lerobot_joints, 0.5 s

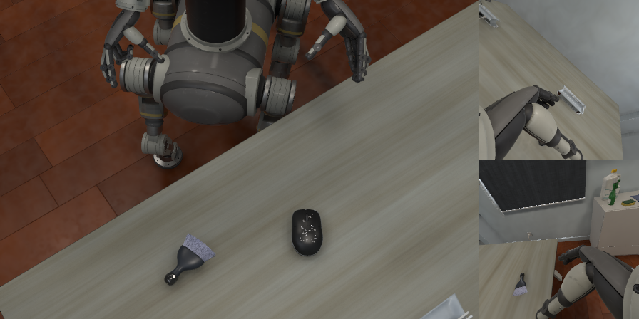R joints 144 34 -93 144 -111 99 7, 545 -40 307, 51 54 -67, 51 -82 -26, 81, tips 13 -10 103, 20 89 104, 5 90 105, -9 34 60, -18 32 59. L joints 45 110 17 144 -107 87 0, 548 327 417, 89 -19 -41, -1 -91 41, 81, tips 13 10 103, 18 -89 104, 3 -89 105, -11 -90 102, -24 -88 86. Torso joints 140. Camera 1360 307 1502, -48 -9 -87, -18 98 0
{"right_j1.pos": 144.4, "right_j2.pos": 34.1, "right_j3.pos": -92.7, "right_j4.pos": 143.7, "right_j5.pos": -110.8, "right_j6.pos": 98.9, "right_j7.pos": 6.7, "right_grip.pos": 100, "right_thumb_x.pos": 12.6, "right_thumb_y.pos": -10.5, "right_thumb_z.pos": 103.3, "right_index_x.pos": 19.7, "right_index_y.pos": 88.9, "right_index_z.pos": 104.3, "right_middle_x.pos": 5.4, "right_middle_y.pos": 89.6, "right_middle_z.pos": 105.3, "right_ring_x.pos": -8.5, "right_ring_y.pos": 33.9, "right_ring_z.pos": 60.0, "right_little_x.pos": -17.7, "right_little_y.pos": 32.2, "right_little_z.pos": 58.6, "left_j1.pos": 44.8, "left_j2.pos": 109.8, "left_j3.pos": 17.5, "left_j4.pos": 143.8, "left_j5.pos": -106.8, "left_j6.pos": 86.7, "left_j7.pos": -0.1, "left_grip.pos": 100, "left_thumb_x.pos": 12.6, "left_thumb_y.pos": 10.3, "left_thumb_z.pos": 103.3, "left_index_x.pos": 17.8, "left_index_y.pos": -89.0, "left_index_z.pos": 104.3, "left_middle_x.pos": 3.3, "left_middle_y.pos": -89.5, "left_middle_z.pos": 105.3, "left_ring_x.pos": -10.6, "left_ring_y.pos": -90.1, "left_ring_z.pos": 102.1, "left_little_x.pos": -23.7, "left_little_y.pos": -87.9, "left_little_z.pos": 85.8, "t1.pos": 140.5}

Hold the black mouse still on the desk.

{"right_j1.pos": 140.7, "right_j2.pos": 33.8, "right_j3.pos": -92.7, "right_j4.pos": 141.6, "right_j5.pos": -112.9, "right_j6.pos": 97.6, "right_j7.pos": 13.6, "right_grip.pos": 88, "right_thumb_x.pos": 12.7, "right_thumb_y.pos": -2.3, "right_thumb_z.pos": 104.3, "right_index_x.pos": 19.6, "right_index_y.pos": 77.5, "right_index_z.pos": 105.7, "right_middle_x.pos": 5.4, "right_middle_y.pos": 80.2, "right_middle_z.pos": 105.3, "right_ring_x.pos": -8.5, "right_ring_y.pos": 33.9, "right_ring_z.pos": 56.0, "right_little_x.pos": -17.8, "right_little_y.pos": 32.4, "right_little_z.pos": 49.9, "left_j1.pos": 45.8, "left_j2.pos": 105.3, "left_j3.pos": 15.0, "left_j4.pos": 142.7, "left_j5.pos": -107.0, "left_j6.pos": 87.2, "left_j7.pos": 2.4, "left_grip.pos": 100, "left_thumb_x.pos": 12.6, "left_thumb_y.pos": 10.3, "left_thumb_z.pos": 103.3, "left_index_x.pos": 17.8, "left_index_y.pos": -89.0, "left_index_z.pos": 104.3, "left_middle_x.pos": 3.3, "left_middle_y.pos": -89.5, "left_middle_z.pos": 105.3, "left_ring_x.pos": -10.6, "left_ring_y.pos": -90.1, "left_ring_z.pos": 102.1, "left_little_x.pos": -23.7, "left_little_y.pos": -87.9, "left_little_z.pos": 85.8, "t1.pos": 140.4}
